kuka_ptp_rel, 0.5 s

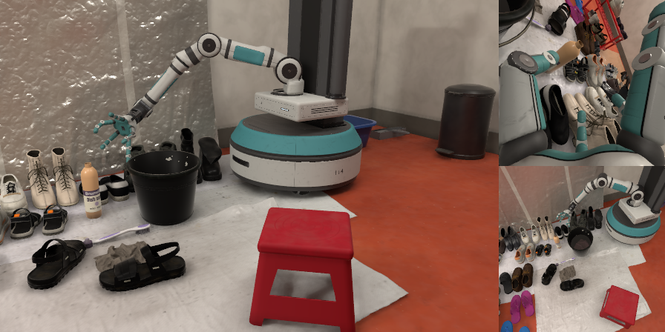R joints 29 67 71 93 59 -44, 802 -172 256, 76 55 -35, 59 -81 0, 115, tips 0 -66 146, 113 -37 129, 38 52 147, -38 52 147, -113 -37 129. Torso joints 37. Camera 1219 1555 694, -50 -81 -31, -85 53 0

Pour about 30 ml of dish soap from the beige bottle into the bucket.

PTP_REL {A1 0.01, A2 0.05, A3 -0.02, A4 0.01, A5 0.01, A6 -0.03}
GRIP(114.7)
SET_torso({t1 -16.6})
